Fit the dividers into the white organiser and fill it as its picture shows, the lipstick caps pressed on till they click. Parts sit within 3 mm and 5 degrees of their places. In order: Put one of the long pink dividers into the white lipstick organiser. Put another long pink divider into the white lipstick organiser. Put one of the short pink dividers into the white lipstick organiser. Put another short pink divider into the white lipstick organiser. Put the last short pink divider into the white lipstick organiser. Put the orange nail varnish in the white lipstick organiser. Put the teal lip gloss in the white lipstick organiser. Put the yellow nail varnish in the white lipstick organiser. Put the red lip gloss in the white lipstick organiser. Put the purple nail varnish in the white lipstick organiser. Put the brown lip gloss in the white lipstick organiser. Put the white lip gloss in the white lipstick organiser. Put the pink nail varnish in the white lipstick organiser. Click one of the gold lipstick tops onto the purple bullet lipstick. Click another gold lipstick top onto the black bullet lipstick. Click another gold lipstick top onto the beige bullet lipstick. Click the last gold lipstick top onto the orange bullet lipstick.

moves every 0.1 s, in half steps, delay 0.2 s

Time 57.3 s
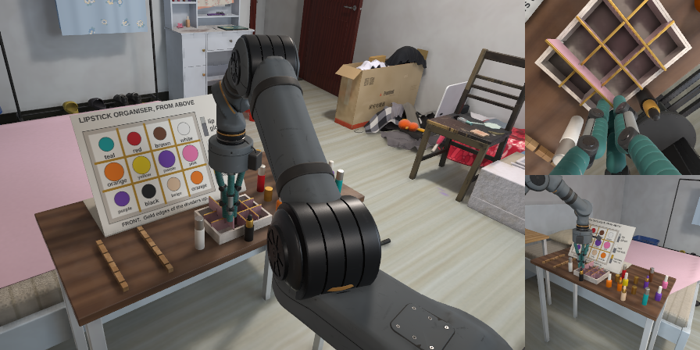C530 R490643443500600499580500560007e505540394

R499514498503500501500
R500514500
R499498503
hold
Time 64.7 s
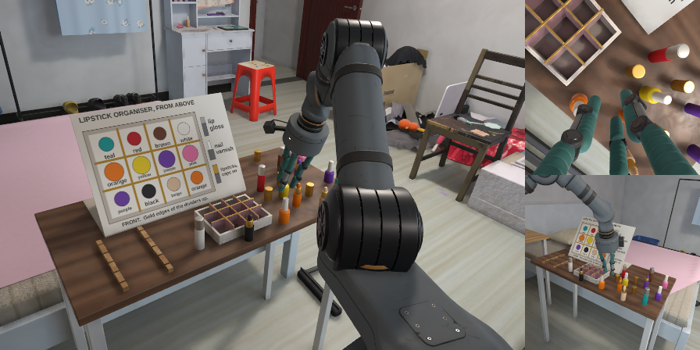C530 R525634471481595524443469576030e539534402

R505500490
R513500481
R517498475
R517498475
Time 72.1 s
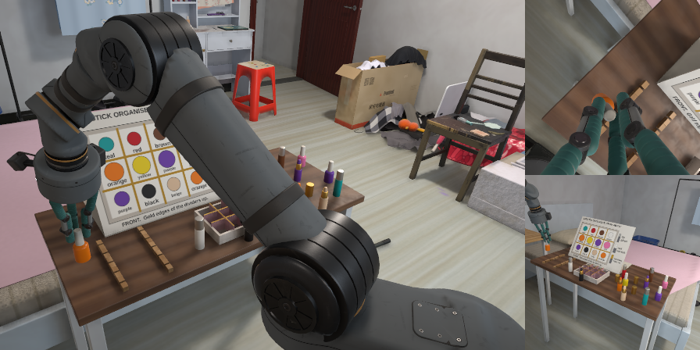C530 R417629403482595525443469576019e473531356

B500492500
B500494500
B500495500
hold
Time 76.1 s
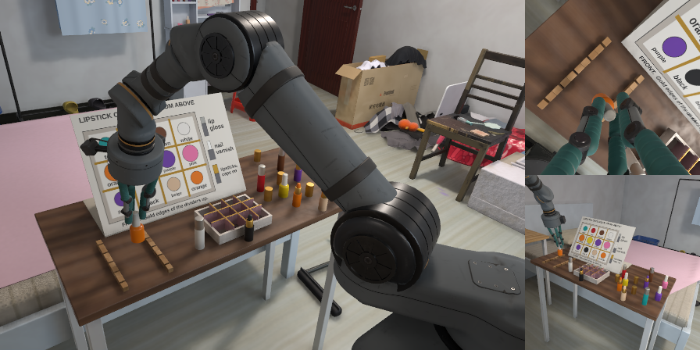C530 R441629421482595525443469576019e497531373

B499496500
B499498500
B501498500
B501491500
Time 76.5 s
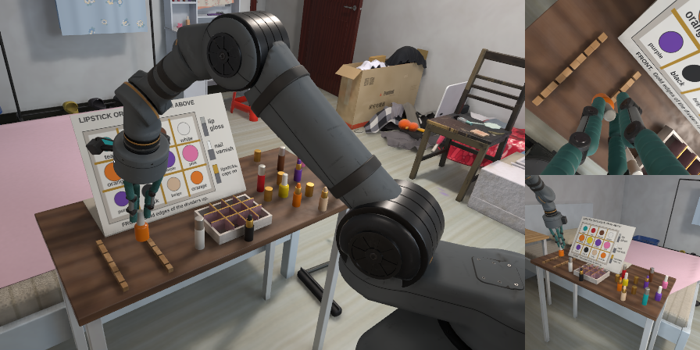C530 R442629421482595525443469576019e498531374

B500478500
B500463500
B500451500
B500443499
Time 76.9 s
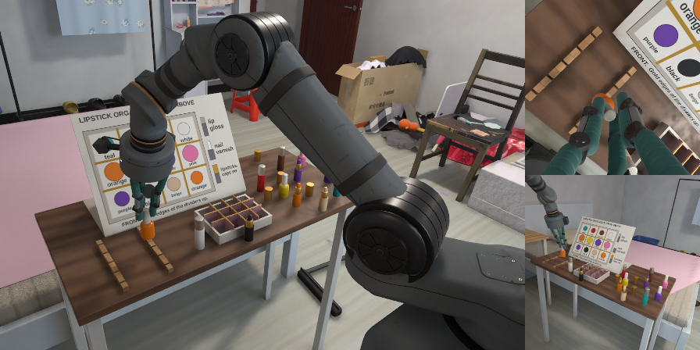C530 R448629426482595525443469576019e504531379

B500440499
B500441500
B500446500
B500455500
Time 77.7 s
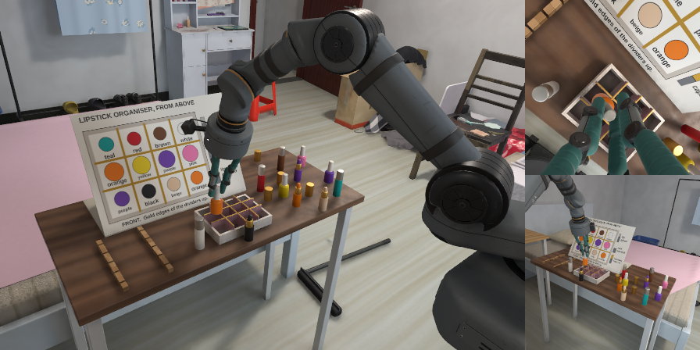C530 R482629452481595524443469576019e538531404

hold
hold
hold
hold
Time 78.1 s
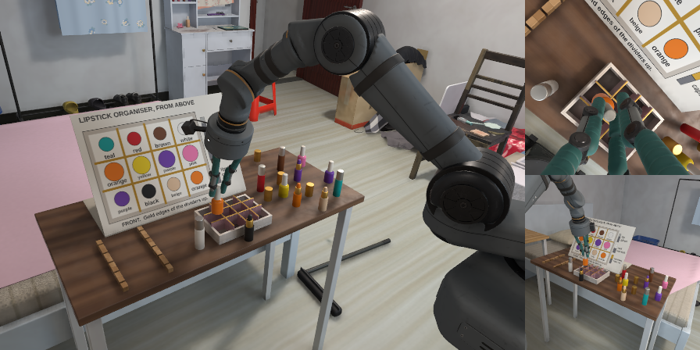C530 R481629451482595525443469576019e537531404

hold
hold
hold
R494504496
R489508491
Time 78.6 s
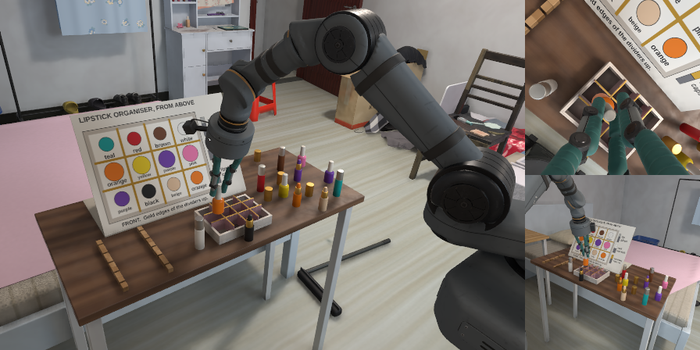C530 R481629451482595525443469576019e538531404

R489506493
hold
hold
hold
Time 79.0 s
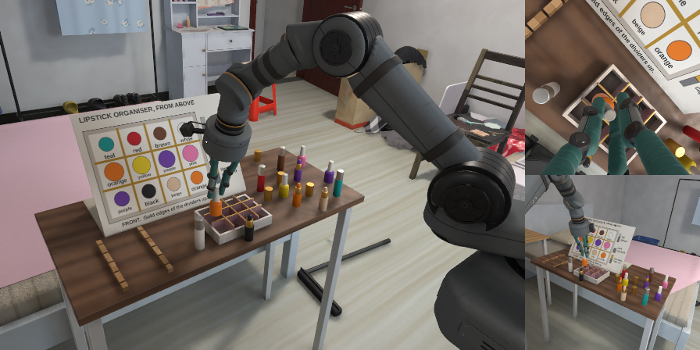C530 R480631450482595525443469576019e536532403

hold
hold
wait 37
R499518498500498500500
R499534498
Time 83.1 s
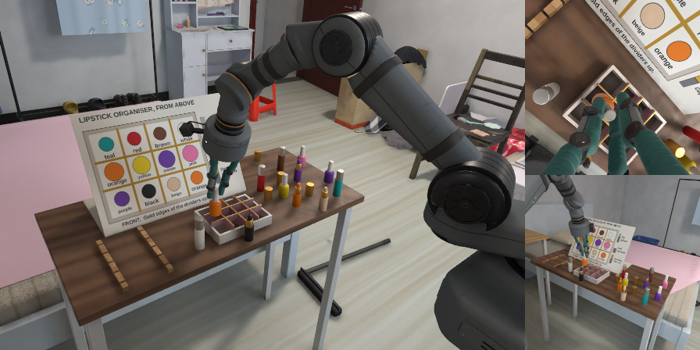C530 R480630450482595525443469576019e536532403

R500540500
R500534500
R500526500
R502518499
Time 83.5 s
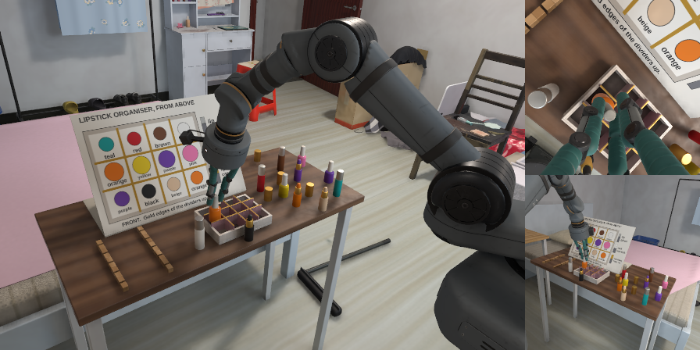C530 R480637450482595524442470576019e534536405

R500510500
R500504500500500500514
R500500500502500499508
hold
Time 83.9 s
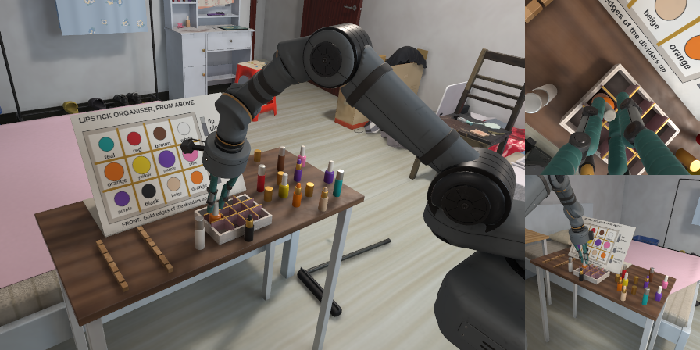C530 R480641450482595524442469576019e534537405

R500500500500500500500
hold
hold
R500486500
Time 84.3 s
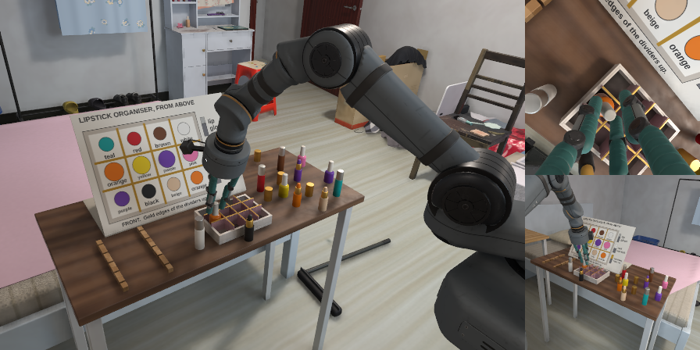C530 R480641450482595525442469576027e533537405

R500468500500500500509
R507444502
R518432509500498500500
R549450526
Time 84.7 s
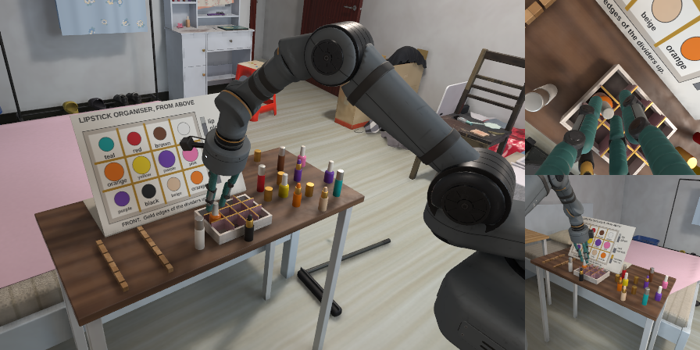C530 R480634450482595525442469576034e536533404

R578478544500496500500
R593496551498494501500
R595502553497494499500
R595504553499496498500
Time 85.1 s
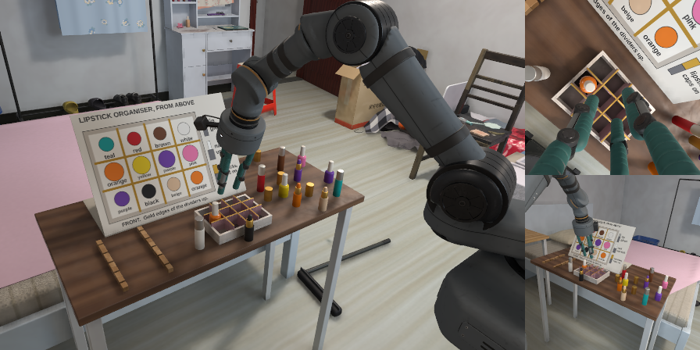C530 R492627457480595525441468574036e546525408

R593504551500496500500
R594504549500494500500
R595504553
R593504551497496499500
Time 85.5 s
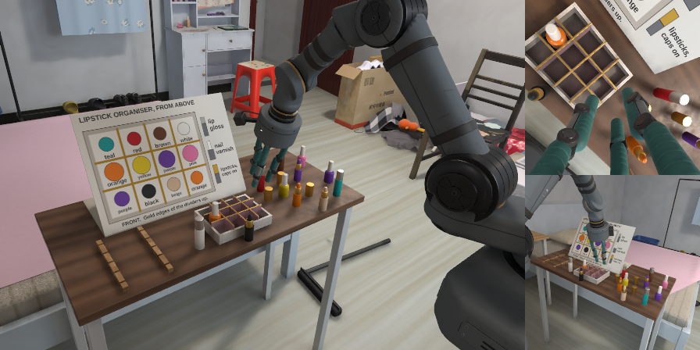C530 R512628468479595524438468572036e559520416

R595506551497494499500
R593504551500494500500
R595504551500494500500
R592504549
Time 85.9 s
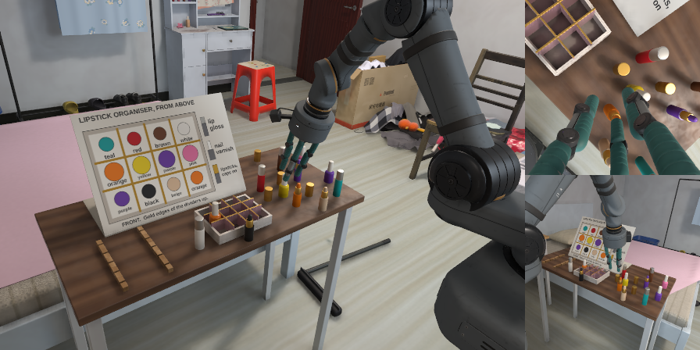C530 R533629479479595522435469569036e572519426

R592506549500496500500
R593504551500494500500
R592504549500494500500
R580506543500496500500
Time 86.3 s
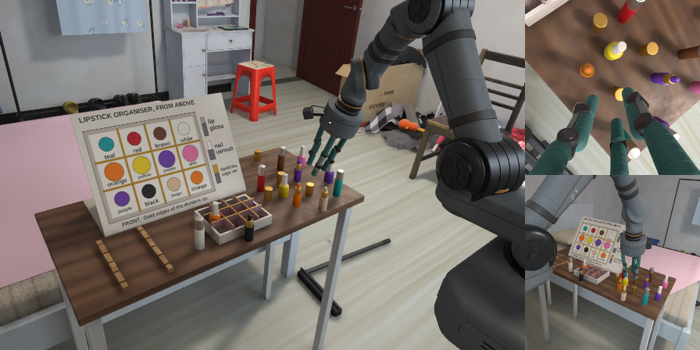C530 R556630491478595522432469566036e586519435

R559508531
R533506516499498498500
hold
R500500500
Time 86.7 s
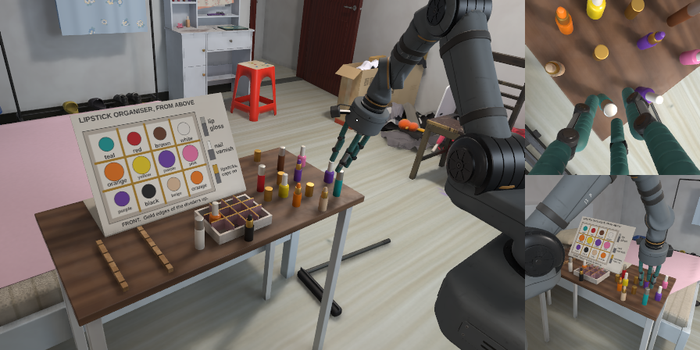C530 R569631498477595521431469565036e594521441

hold
R499502503
R493510504
R488520508
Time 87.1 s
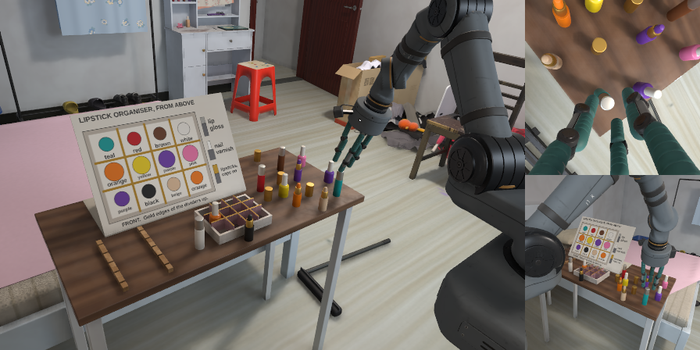C530 R569631498478595521430470565036e594521441

R490528508
R495530504
R498524501
R499518498501500502481
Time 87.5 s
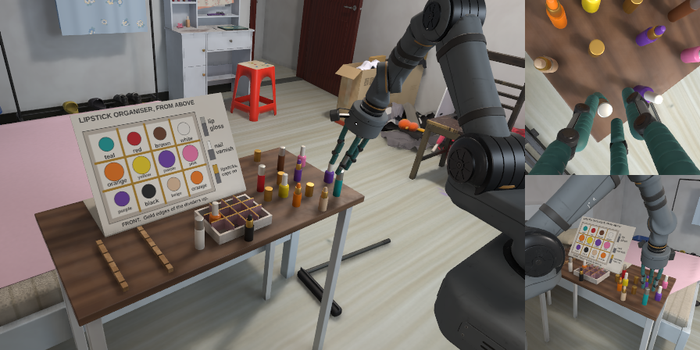C530 R567636500478595520430470565036e593525444

R500510500
R500506500
hold
hold
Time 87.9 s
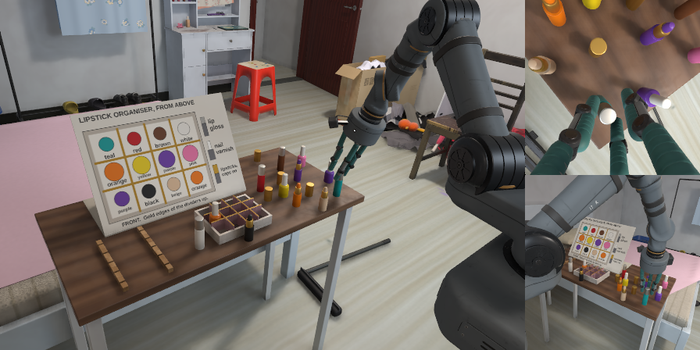C530 R567639500477595521430469565026e593526445

hold
hold
hold
hold
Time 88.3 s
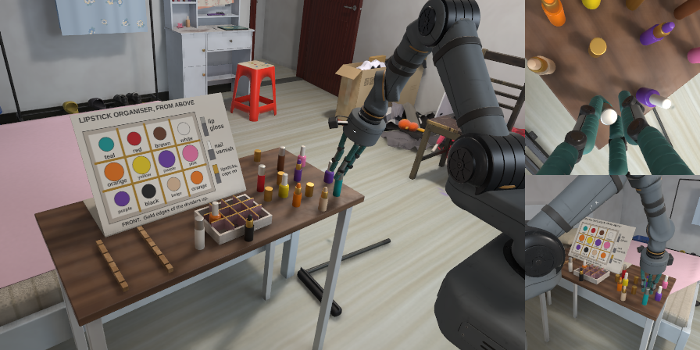C530 R567639500477595521430469565025e592526445

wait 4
R500486500
R498470501500502500500
R490446495
R477430489499502498500
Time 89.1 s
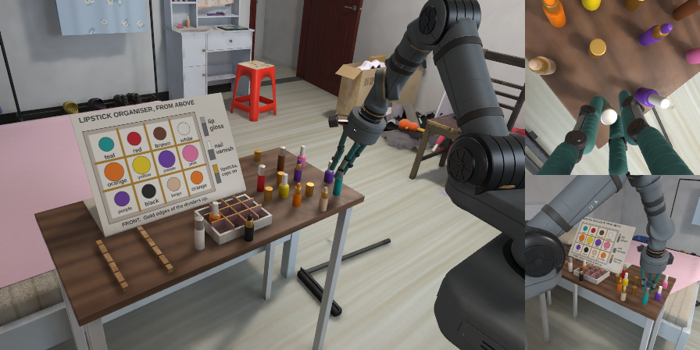C530 R567636500477595521431469565024e593524444

R455428479499504498500
R434436471500506500500
R417450465500504500500
R411464460500504500500
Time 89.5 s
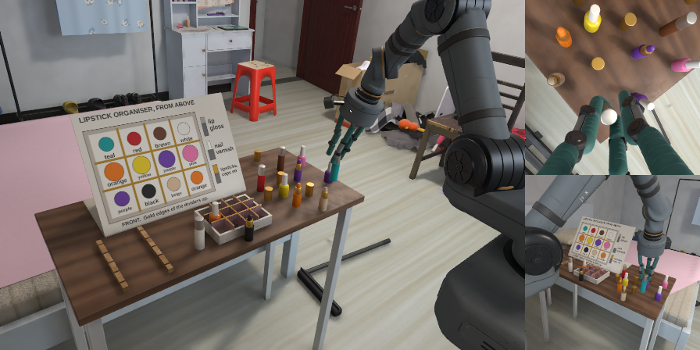C530 R558622496478595522433469567024e588517433

R406476458500504500500
R404484458500504500500
R404490458500504500500
R404496458500504500500
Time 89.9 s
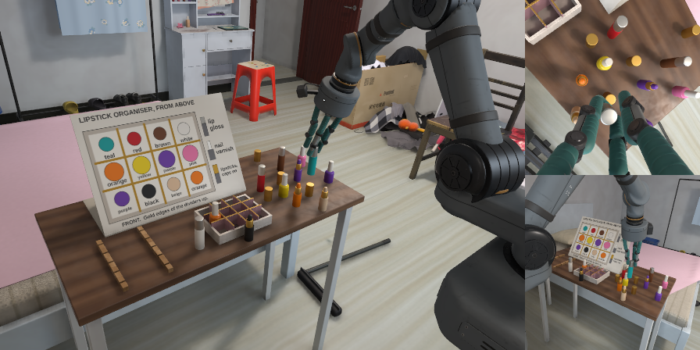C530 R535615486479595523435469569024e577516425

R406498458500504500500
R405498456500504500500
R403500456501504502500
R404500458501504502500
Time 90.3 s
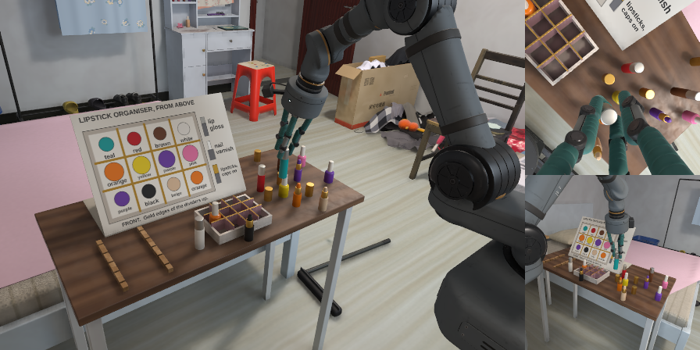C530 R515615476480595523437470572024e564518419

R406500458500504500500
R404500458500504500500
R404504458501504502500
R406510458501504502500
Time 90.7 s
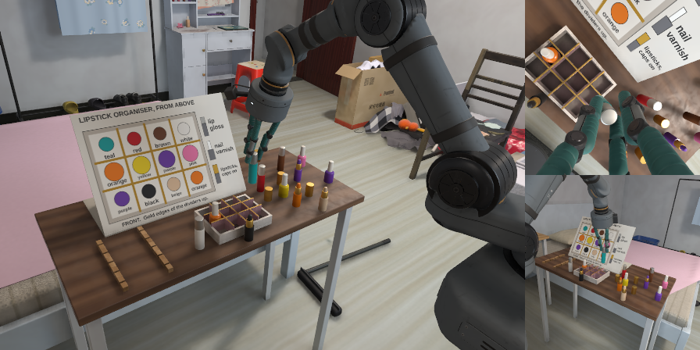C530 R497615468481595523439470574024e551524414

R411524460503504501500
R418540464503504501500
R444552477
R472554490501502502500
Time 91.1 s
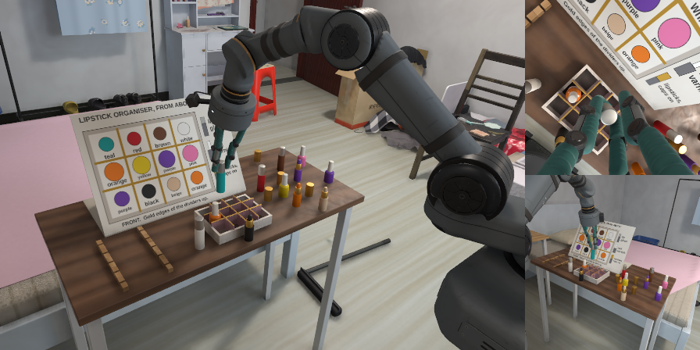C530 R476621459482595524442470576024e537534410

R491534499
hold
hold
hold
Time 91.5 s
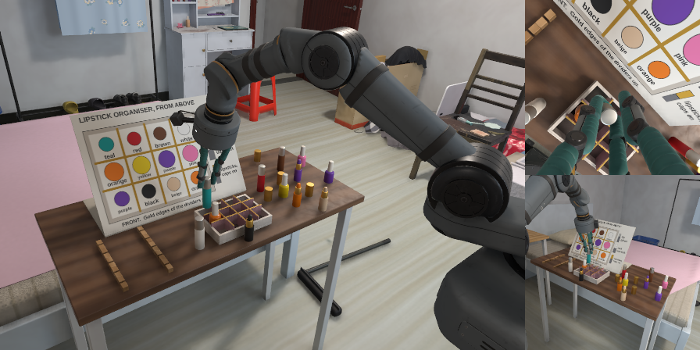C530 R473628458481595525443469576024e534539409

hold
hold
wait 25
R500518500502500499500
R501534497
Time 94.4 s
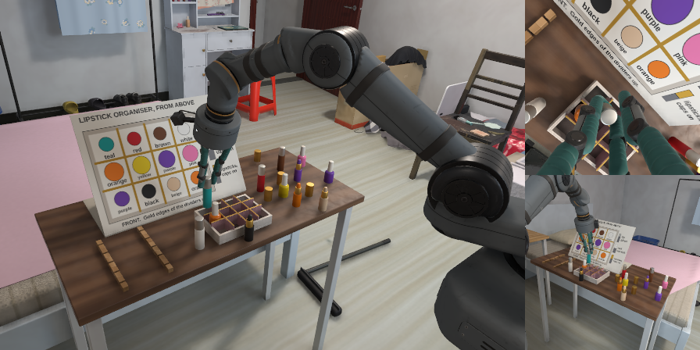C530 R474627458481595525443469576024e534538409

R499540498502500499500
R500534500
R500526500
R500520500
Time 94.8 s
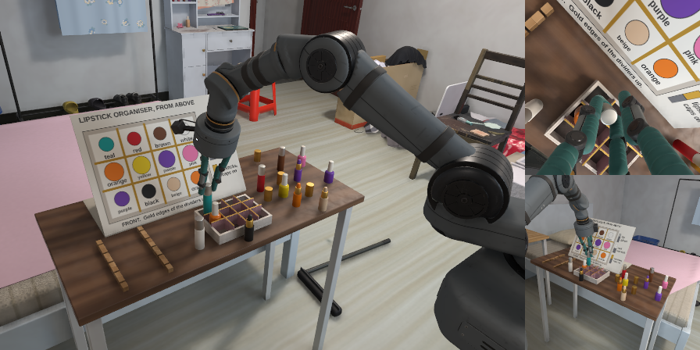C530 R474634458482595526443469576024e532541409

R500510500
R502504499500500500514
R500500500500500500507
R500500500
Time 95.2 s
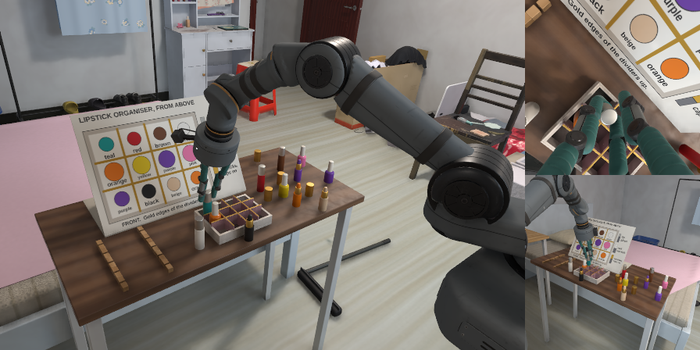C530 R474638458482595526443468576024e532543410

hold
hold
hold
R500486500
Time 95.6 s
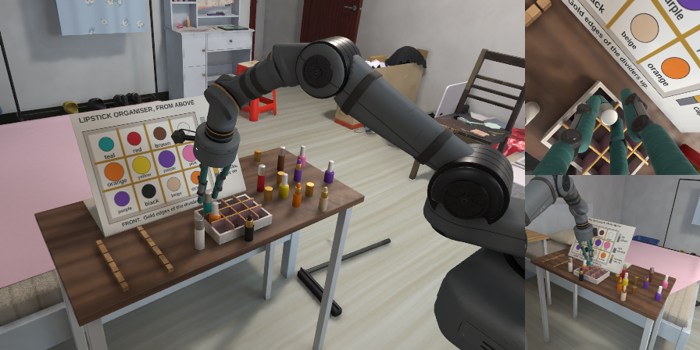C530 R474638458482595526443468576032e532543410

R501468502
R506444504500500500503
R519432513
R548450530500500500497
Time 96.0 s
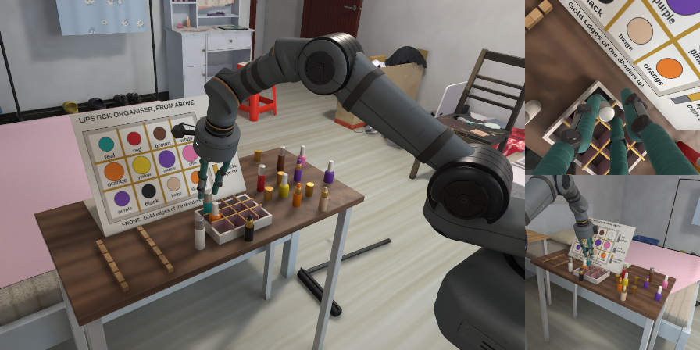C530 R475629459482595526443468575035e533539409

R575480549
R590498561
R589506559498500501500
R590508556
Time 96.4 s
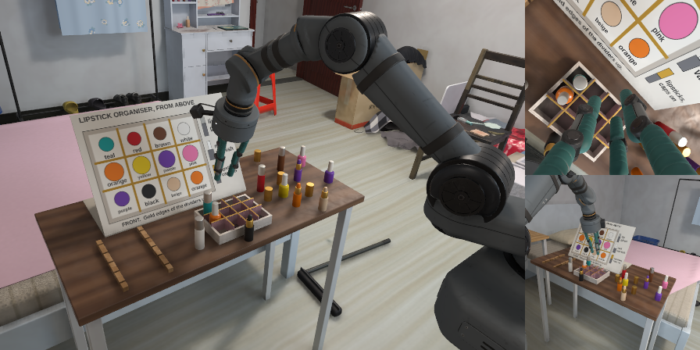C530 R488625468481595526443468575030e543531414

R591506558497500499500
R592506560
R591508558
R589512559
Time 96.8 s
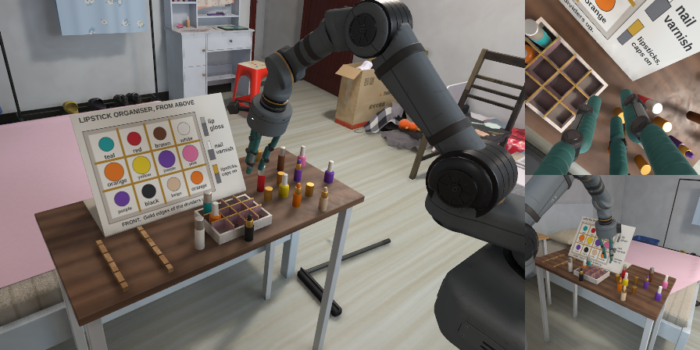C530 R508626480481595525443469576030e555527422

R583518554
R564532540
R540542527
R519530513
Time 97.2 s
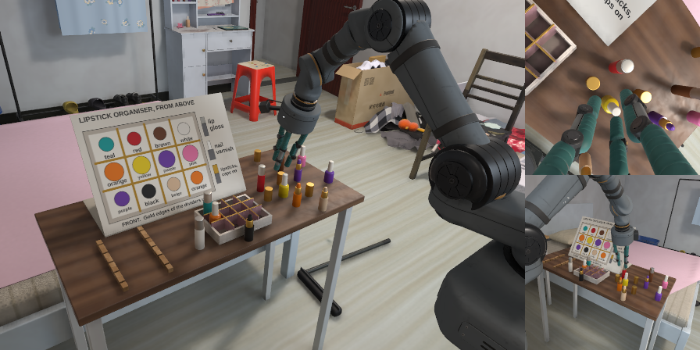C530 R526630492481595525443469576030e564527431

R506510504500500500500
hold
hold
R494518506
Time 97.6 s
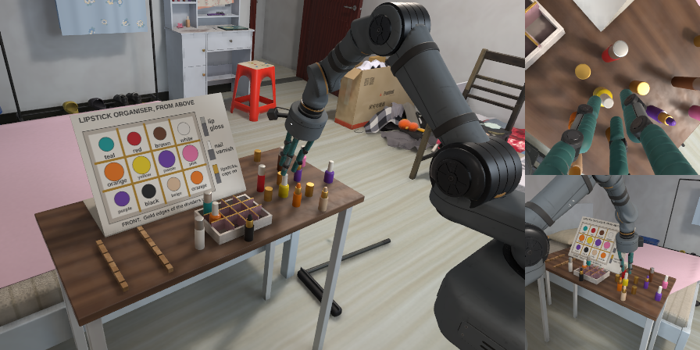C530 R528634493481595525443469576030e565529434

R490534514
R491538511
R497528505500500500482
R500516500
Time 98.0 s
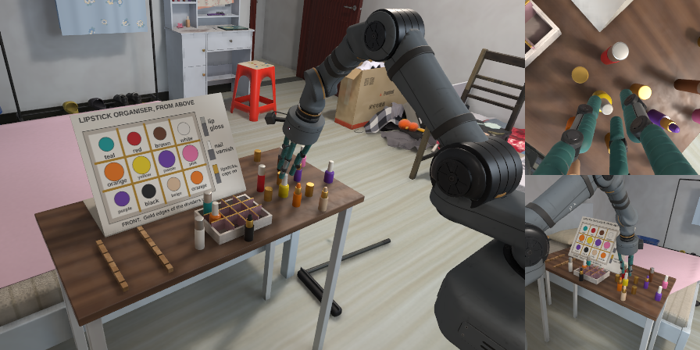C530 R526640495482595524443470576030e564534437

R500508500
hold
hold
hold
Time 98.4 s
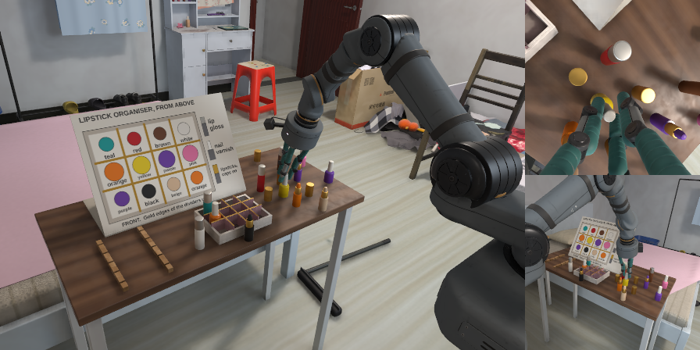C530 R526642495482595524443469576020e563535438

hold
hold
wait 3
R500486500
R497468499
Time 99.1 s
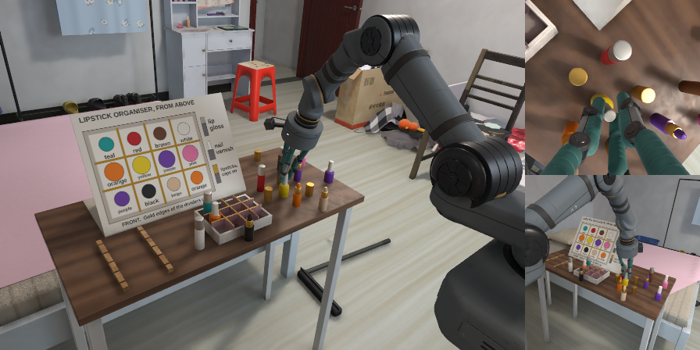C530 R526642495482595524443469576019e563535438

R488442489500494500500
R475430477500488500500
R455438454500486500500
R434456434500484500500
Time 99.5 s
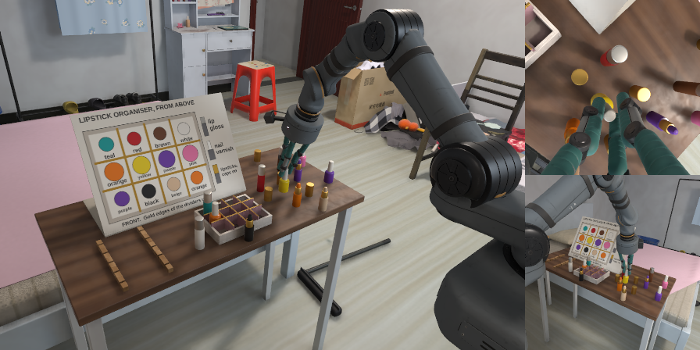C530 R525633494481595524440469574019e564529433

R422478425499482498500
R420490423499482498500
R422496423500484500500
R423498420501484502500
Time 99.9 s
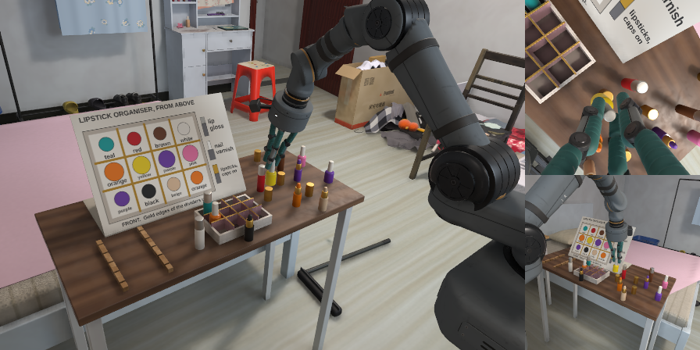C530 R508625477478595521430470565019e557525423

R421500421498482501500
R425506426498482501500
R441522444500486500500
R465536465501490502500
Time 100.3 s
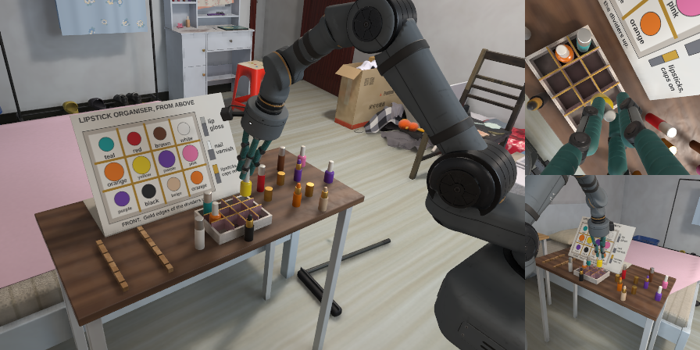C530 R494625462476595518424470557019e548526414

R484528482
hold
hold
R500498500
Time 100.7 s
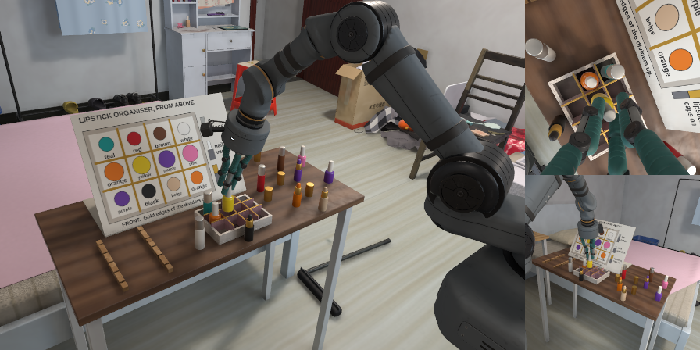C530 R487631456474595517420469552019e545528412

hold
hold
hold
hold
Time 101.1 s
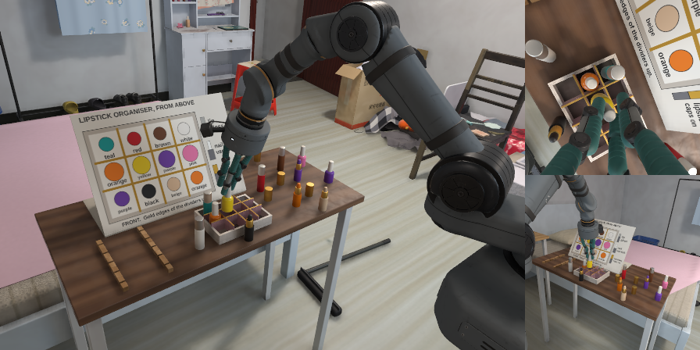C530 R487630456474595517421469552019e545528413

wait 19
R500504500504498499500
R502512499506498498500
R499522498
R499530498502500499500
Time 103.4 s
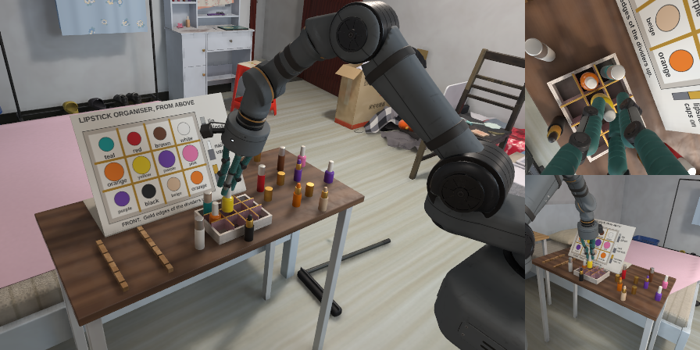C530 R487632456475595518420469551019e544528412

R500532500
R500530500
R500522500
R502516499
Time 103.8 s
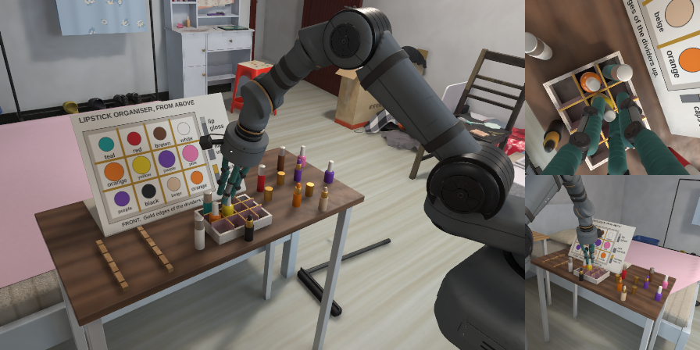C530 R487638455475595519420469551019e542532413

R500508500
R500504500500500500514
R500502500500500500508
hold
